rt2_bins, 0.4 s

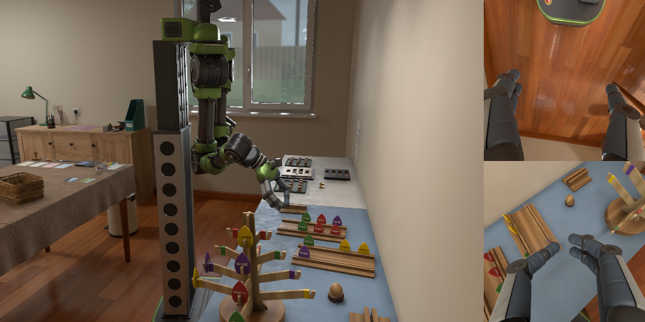R 348 -501 988, 43 -50 -75, -73 -68 4, 13, tips 0 -16 145, 12 15 146, -12 15 147. L 16 422 887, 0 0 -100, -100 0 0, 126, tips 0 75 145, 12 -74 147, -12 -74 147. Base. Camera 273 -1616 1404, -5 97 -24, 100 5 0

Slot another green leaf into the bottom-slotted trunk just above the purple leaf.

0 169 168 96 126 129 183 227 128 128 128 128 128 128 128 128 128 128 128 128 128 128 128 0 128 128 128 128 128 128 128 128 128 128 128 128
